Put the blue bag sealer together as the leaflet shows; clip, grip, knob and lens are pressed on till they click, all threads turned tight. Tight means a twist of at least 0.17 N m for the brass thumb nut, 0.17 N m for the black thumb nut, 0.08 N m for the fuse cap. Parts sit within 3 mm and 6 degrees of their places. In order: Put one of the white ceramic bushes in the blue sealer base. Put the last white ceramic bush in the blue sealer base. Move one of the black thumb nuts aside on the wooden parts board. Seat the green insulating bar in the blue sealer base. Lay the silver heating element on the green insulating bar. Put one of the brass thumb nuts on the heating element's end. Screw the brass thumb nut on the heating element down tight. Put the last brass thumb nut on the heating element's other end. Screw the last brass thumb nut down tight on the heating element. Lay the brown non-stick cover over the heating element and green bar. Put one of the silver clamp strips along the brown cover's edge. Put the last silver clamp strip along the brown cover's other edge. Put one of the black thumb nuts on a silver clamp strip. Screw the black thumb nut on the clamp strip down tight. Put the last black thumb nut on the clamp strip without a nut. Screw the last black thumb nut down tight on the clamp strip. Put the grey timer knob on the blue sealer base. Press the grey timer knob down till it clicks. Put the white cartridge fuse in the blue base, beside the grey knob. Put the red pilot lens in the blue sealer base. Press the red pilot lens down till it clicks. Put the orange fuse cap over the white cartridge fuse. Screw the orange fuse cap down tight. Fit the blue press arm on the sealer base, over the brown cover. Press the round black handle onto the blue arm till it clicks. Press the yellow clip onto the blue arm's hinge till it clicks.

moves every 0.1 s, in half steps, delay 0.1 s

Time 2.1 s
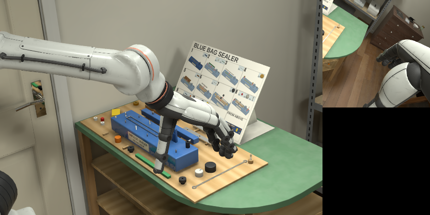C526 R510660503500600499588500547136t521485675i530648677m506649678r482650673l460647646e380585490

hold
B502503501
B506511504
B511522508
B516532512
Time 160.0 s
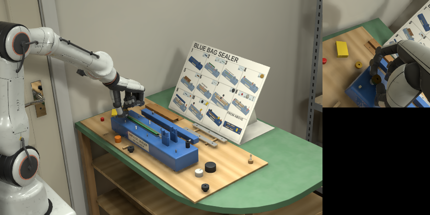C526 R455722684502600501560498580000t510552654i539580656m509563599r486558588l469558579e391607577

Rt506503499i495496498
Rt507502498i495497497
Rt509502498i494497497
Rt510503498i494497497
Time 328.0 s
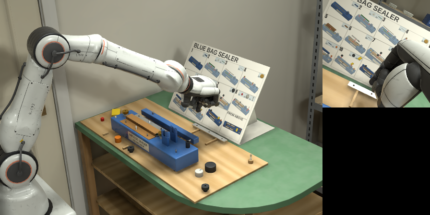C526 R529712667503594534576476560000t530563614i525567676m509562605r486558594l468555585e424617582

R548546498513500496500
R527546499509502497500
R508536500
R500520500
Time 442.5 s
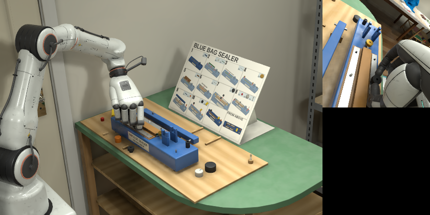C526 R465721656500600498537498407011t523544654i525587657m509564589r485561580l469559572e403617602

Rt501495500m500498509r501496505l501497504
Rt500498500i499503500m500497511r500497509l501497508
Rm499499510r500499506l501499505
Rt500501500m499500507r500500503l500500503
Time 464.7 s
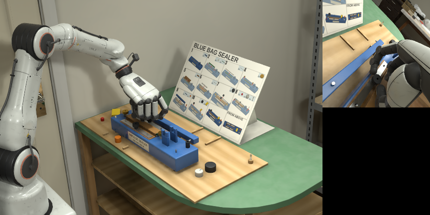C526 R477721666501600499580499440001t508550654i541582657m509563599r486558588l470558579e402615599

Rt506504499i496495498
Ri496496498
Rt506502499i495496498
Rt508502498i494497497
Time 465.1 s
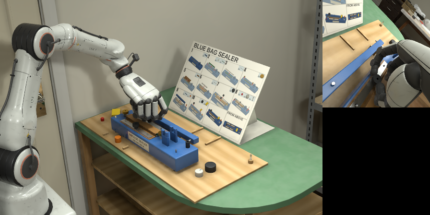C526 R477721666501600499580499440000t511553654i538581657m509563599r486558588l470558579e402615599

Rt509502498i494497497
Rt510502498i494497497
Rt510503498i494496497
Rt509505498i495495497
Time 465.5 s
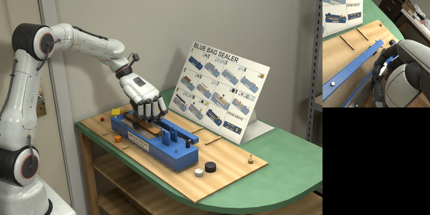C526 R477721666501600499580499440005t518548654i531585657m509563599r486558588l470558579e402615599

Ri497494497
Rt503498500i498501500
Rt501495500i499504500
Ri501504500
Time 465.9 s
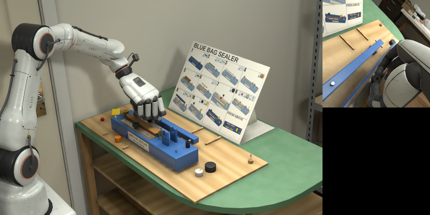C526 R477721666501600499580499440008t523546654i525587657m509563599r486558588l470558579e402615599

Rt495498500i506502500
Rt488502500i511498500
Rt485506500i514494500
Rt489507499i510493499
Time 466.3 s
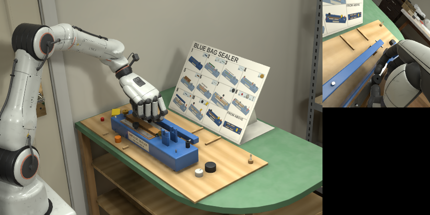C526 R477721666501600499580499440012t515543654i534589657m509563599r486558588l470558579e402615599

Rt496507499i504493499
Rt502507499i497493498
Rt506508499i495492498
Rt506505499i495494498
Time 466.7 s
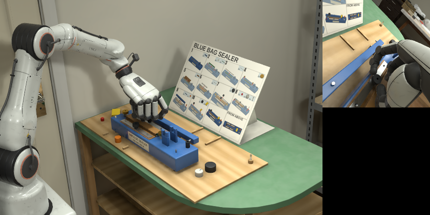C526 R477721666501600499580499440000t509552653i540581656m509563599r486558588l470558579e402615599

Rt506504499i496495498
Rt506503499i495496498
Rt507502498i494497497
Rt509502498i494497497
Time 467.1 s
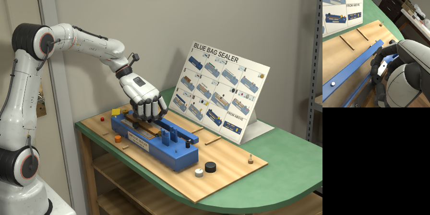C526 R477721666501600499580499440000t511551654i537582657m509563599r486558588l470558579e402615599

Rt510502498i494496497
Rt510503498i494496497
Rt510505498i495495497
Ri496494497
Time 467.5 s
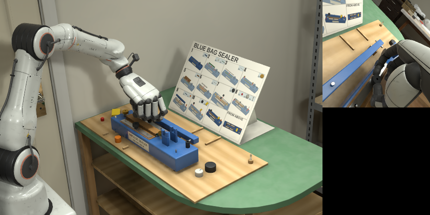C526 R477721666501600499580499440006t518547654i530586657m509563599r486558588l470558579e402615599

Rt503499500i497500500
Rt502496500i499503500
Rt501495499i500504499
Rt497497499i503502499
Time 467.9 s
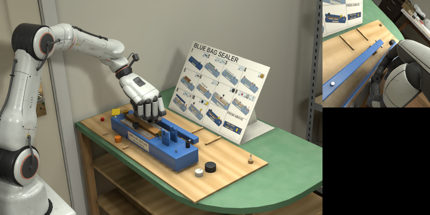C526 R477721666501600499580499440010t523545655i525588657m509563599r486558588l470558579e402615599

Rt490500500i509499500
Rt486504500i514495500
Rt486507500i512493500
Rt493507500i506494500
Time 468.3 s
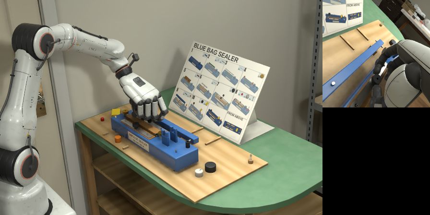C526 R477721666501600499580499440011t514543654i535589657m509563599r486558588l470558579e402615599

Rt500508500i500493499
Rt505508499i496492498
Rt506508498i495493497
Rt506504499i495495498
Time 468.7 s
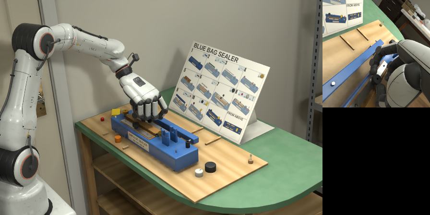C526 R477721666501600499580499440000t509553654i540580656m509563599r486558588l470558579e402615599

Rt506503499i495496498
Rt508502498i495496497
Rt508502498i494497497
Rt509502498i494497497
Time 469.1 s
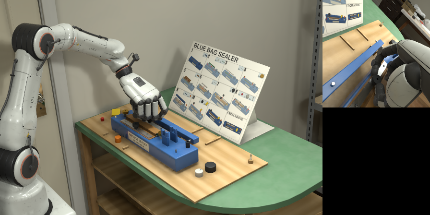C526 R477721666501600499580499440000t512551655i537582657m509563599r486558588l470558579e402615599

Rt509503498i493496497
Rt509504497i494495497
Rt508505497i496495497
Ri498494497
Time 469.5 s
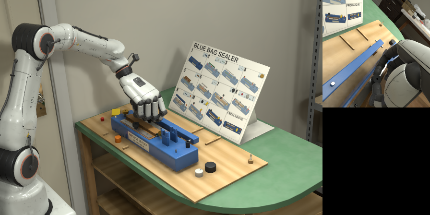C526 R477721666501600499580499440006t520547654i528586657m509563599r486558588l470558579e402615599

Rt502497500i499502500
Rt501494500i500505500
Rt499495500i502504500
Rt493498500i507501499
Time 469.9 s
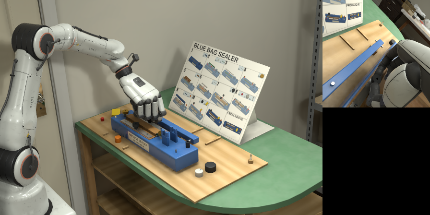C526 R477721666501600499580499440010t524544654i526588657m509563599r486558588l470558579e402615599

Rt487503500i512497500
Rt485507500i513494500
Rt490507500i508494500
Rt497507500i502493499
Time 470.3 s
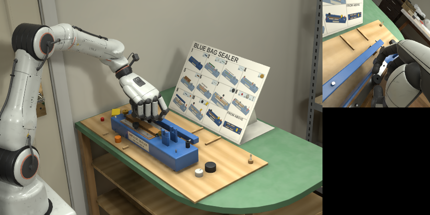C526 R477721666501600499580499440009t511545654i538587657m509563599r486558588l470558579e402615599

Rt504508499i497492498
Rt506508499i495492498
Rt506504499
Ri496496498
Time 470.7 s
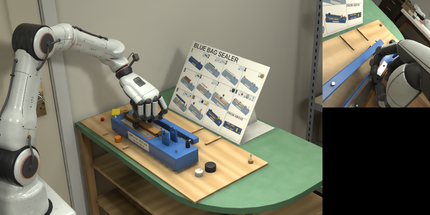C526 R477721666501600499580499440000t510553654i540580656m509563599r486558588l470558579e402615599

Rt506502498i495497497
Rt507502498i494497497
Rt509502498i494497497
Rt510502498i494497497
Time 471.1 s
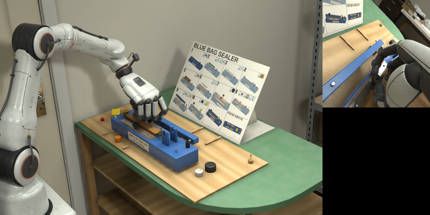C526 R477721666501600499580499440001t513551654i536582657m509563599r486558588l470558579e402615599

Rt510503498i494496498
Rt509504497i494495497
hold
Rt503498500i498501500
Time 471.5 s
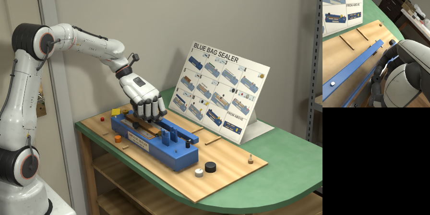C526 R477721666501600499580499440007t522546654i526586657m509563599r486558588l470558579e402615599

Rt501496500i499504500
Rt500495500i500504500
Rt496497500i505502500
Rt490501500i511499500
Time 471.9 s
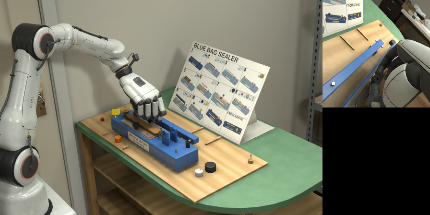C526 R477721666501600499580499440013t523542654i525590657m509563599r486558588l470558579e402615599

Rt486506500i514495500
Rt487507500i511494500
Rt494507500i505493499
Rt501507499i498493498
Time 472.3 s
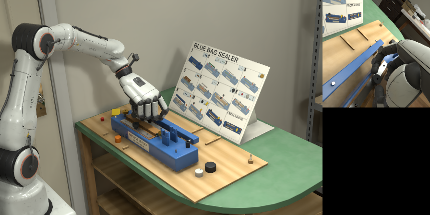C526 R477721666501600499580499440005t508548654i541585657m509563599r486558588l470558579e402615599

Rt506508499i495492498
Rt506506499i495494498
Rt505504499
Rt506503499i496496498
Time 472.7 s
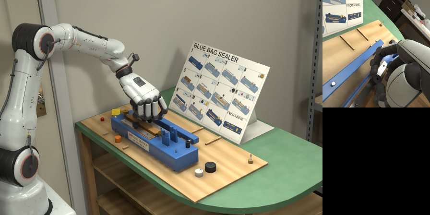C526 R477721666501600499580499440000t510553654i539581657m509563599r486558588l470558579e402615599

Rt507502498i495497497
Rt509502498i494497497
Rt509502498i493497497
Rt510503498i493496497
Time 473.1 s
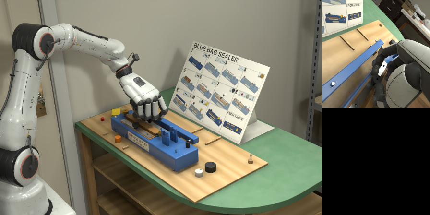C526 R477721666501600499580499440003t514549654i534584657m509563599r486558588l470558579e402615599

Rt510504497i494495497
Rt509505497i496494497
Rt504499500i497500500
Rt502497500i499502500
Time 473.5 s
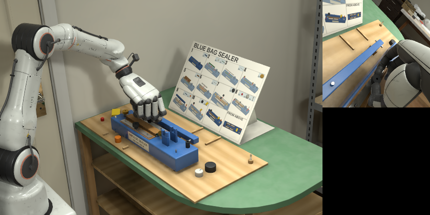C526 R477721666501600499580499440007t522546654i526587657m509563599r486558588l470558579e402615599

Rt501495500i500504500
Rt498497499i503503499
Rt492499500i508500499
Rt486504500i513496500
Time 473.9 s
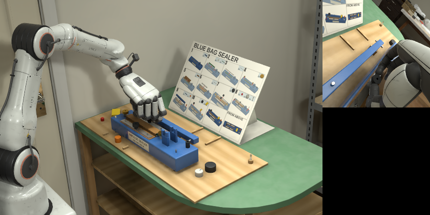C526 R477721666501600499580499440014t523542654i527591657m509563599r486558588l470558579e402615599

Rt486507500i513493500
Rt491507500i507493500
Rt499507500i501493499
Rt504508499i496493498
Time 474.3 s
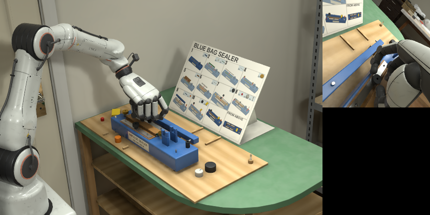C526 R477721666501600499580499440004t508548654i541584657m509563599r486558588l470558579e402615599

Rt506508499i495492498
Rt506504499i496495498
Rt506503499i495495498
Rt507503498i494496497
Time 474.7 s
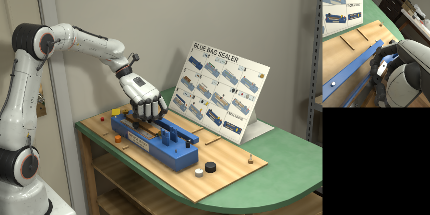C526 R477721666501600499580499440000t510552654i539581657m509563599r486558588l470558579e402615599

Rt508503498i494497497
Rt510503497i494496496
Rt510503497i494496496
Rt509504497i494495497
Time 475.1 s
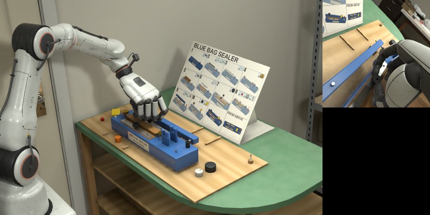C526 R477721666501600499580499440004t517548654i533585657m509563599r486558588l470558579e402615599

Rt508505498i495495498
hold
Rt502498500i498502500
Rt501495500i499504500
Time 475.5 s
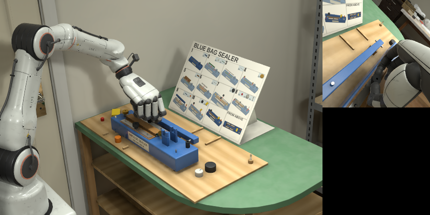C526 R477721666501600499580499440007t524547654i526586657m509563599r486558588l470558579e402615599

Rt499495499i500504499
Rt494497500i505502500
Rt488502500i511498500
Rt485506500i514494500
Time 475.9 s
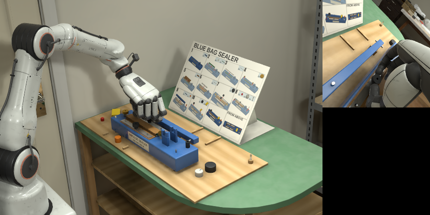C526 R477721666501600499580499440014t522542654i527590657m509563599r486558588l470558579e402615599

Rt489508500i510493500
Rt496507500i504493499
Rt503507499i498493498
Rt506508499i495492498
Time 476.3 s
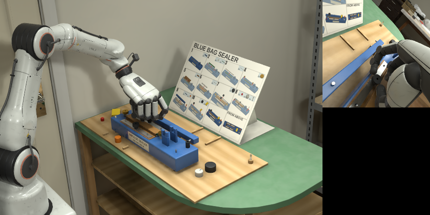C526 R477721666501600499580499440001t508551654i541582656m509563599r486558588l470558579e402615599

Rt506505499
Rt505503499i496496498
Rt506502498i495497497
Rt507502498i494497497
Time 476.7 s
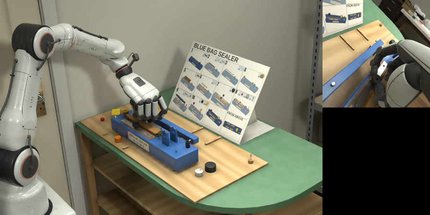C526 R477721666501600499580499440000t511553654i539580657m509563599r486558588l470558579e402615599

Rt509502498i494497497
Rt509502498i494497497
Rt509503498i494496497
Rt509504498i495495498
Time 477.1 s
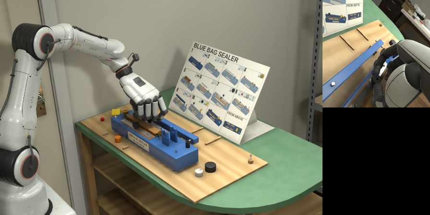C526 R477721666501600499580499440005t518548654i531585657m509563599r486558588l470558579e402615599

Ri496495498
Rt503499500i497501500
Rt502496500i499504500
Rt501495499i500504499
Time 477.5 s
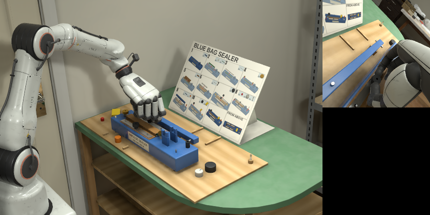C526 R477721666501600499580499440008t523546655i525587657m509563599r486558588l470558579e402615599

Rt497496499i504503499
Rt490500500i509500500
Rt485505500i513496500
Rt486507500i512493500
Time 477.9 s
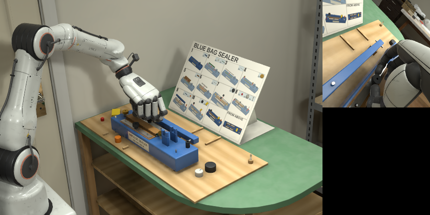C526 R477721666501600499580499440014t520542654i530591656m509563599r486558588l470558579e402615599

Rt493507500i506493500
Rt501507500i500493499
Rt506508499i496492498
Rt506508499i495493498
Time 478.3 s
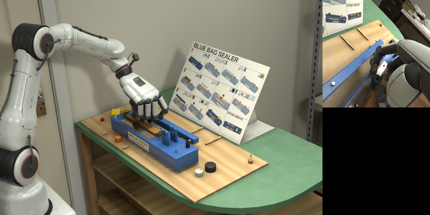C526 R477721666501600499580499440001t508550654i541582656m509563599r486558588l470558579e402615599

Rt505504499i496495498
Rt506503499i496496498
Rt507502498i495497497
Rt508502498i494497497
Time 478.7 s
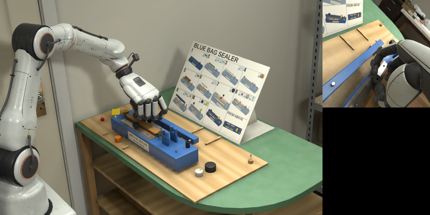C526 R477721666501600499580499440000t511552654i538581657m509563599r486558588l470558579e402615599

Rt509502498i493497497
Rt510503498i494496497
Rt509504497i494495497
Rt509505497i496495497
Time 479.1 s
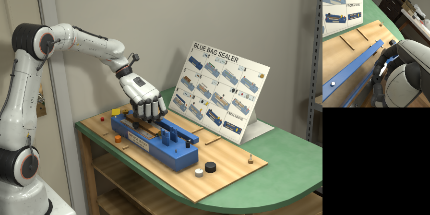C526 R477721666501600499580499440006t518547654i530586657m509563599r486558588l470558579e402615599

Ri497494497
Rt503503498i499496498
Rt501498499i500501499
Rt501495500i501504500
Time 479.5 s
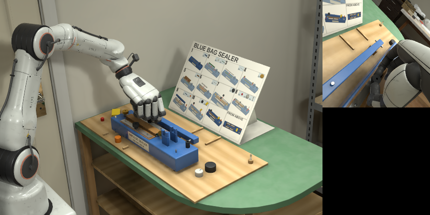C526 R477721666501600499580499440008t523546654i525587657m509563599r486558588l470558579e402615599

Ri500504500
hold
hold
hold
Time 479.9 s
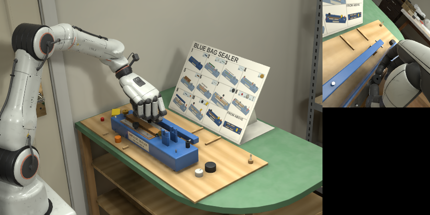C526 R477721666501600499580499440015t524541654i525591657m509563599r486558588l470558579e402615599

hold
Rm500499504r500500502l500499501
Rt500500501i499501500m500499506r500498504l501498504
Rr500499504l501498504
Rt500506500i500495500r500500503l501498504
Rl500499502
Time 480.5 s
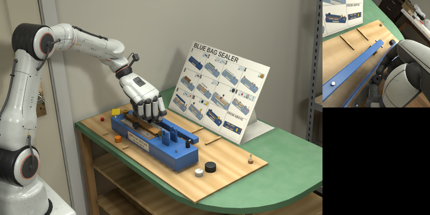C526 R477721666501600499580499440013t524542655i524591657m509562605r486557593l470556583e402615599

Ri501494500r500500501
Rt500498500i500499499
Rt500500499i500497498m500500499r500500499l500500499
Rt501503498i501495497m500500495r500500496l501500496
Rl501501496
Rt500504499i501494498m500500495r500500496l501501496
